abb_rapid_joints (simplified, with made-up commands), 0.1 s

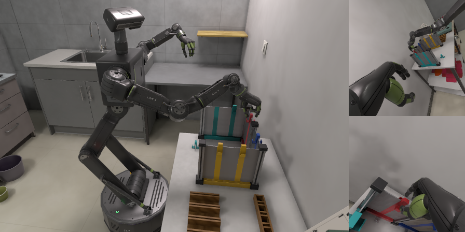R joints 67 6 -42 61 17 -77 36, 702 -89 226, 12 -3 -99, 99 -6 12, 16, tips 15 25 124, 15 69 126, 6 43 71, -10 41 64, -22 40 58. L joints 121 104 -91 103 131 -79 -44, 341 426 387, 22 -26 -94, -60 72 -35, 44, tips 15 -17 124, 23 -76 125, 6 -76 125, -10 -40 66, -21 -39 60. Torso joints 442. Base. Camera 427 -1115 793, -10 86 -50, 99 12 0
T_ROB_R: MoveAbsJ [67.1,6.2,-42.2,60.7,17.4,-77.4,35.7], v10, fine, tool0;
T_ROB_R: g_MoveTo 16.1;
T_ROB_R: Set_thumb [14.9,24.8,124.5];
T_ROB_R: Set_index [15.3,69.0,125.6];
T_ROB_R: Set_middle [6.4,42.9,71.2];
T_ROB_R: Set_ring [-9.9,40.6,64.4];
T_ROB_R: Set_little [-21.8,39.7,58.0];
T_ROB_L: MoveAbsJ [121.3,104.2,-91.3,102.7,130.8,-79.4,-43.7], v10, fine, tool0;
T_ROB_L: g_MoveTo 44.5;
T_ROB_L: Set_thumb [14.7,-16.6,123.9];
T_ROB_L: Set_index [23.3,-76.1,125.0];
T_ROB_L: Set_middle [6.0,-76.1,125.1];
T_ROB_L: Set_ring [-9.7,-39.9,65.6];
T_ROB_L: Set_little [-21.4,-39.2,59.5];
Set_torso [441.5];
Set_base [0.0,0.0,0.0];

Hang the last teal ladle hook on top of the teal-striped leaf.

T_ROB_R: MoveAbsJ [67.9,6.2,-41.9,60.9,17.6,-78.3,35.4], v40, fine, tool0;
T_ROB_R: Set_thumb [14.8,24.9,124.5];
T_ROB_R: Set_index [15.2,68.7,125.5];
T_ROB_R: Set_middle [6.5,42.9,73.2];
T_ROB_R: Set_ring [-9.9,40.6,66.4];
T_ROB_R: Set_little [-20.8,39.7,59.0];
T_ROB_L: g_MoveTo 44.8;
T_ROB_L: Set_thumb [14.9,-16.3,123.9];
T_ROB_L: Set_index [23.3,-76.1,124.8];
T_ROB_L: Set_middle [6.0,-76.0,125.1];
T_ROB_L: Set_ring [-9.8,-39.9,65.2];
T_ROB_L: Set_little [-21.3,-39.2,59.6];
Set_base [-0.2,-0.3,0.0];
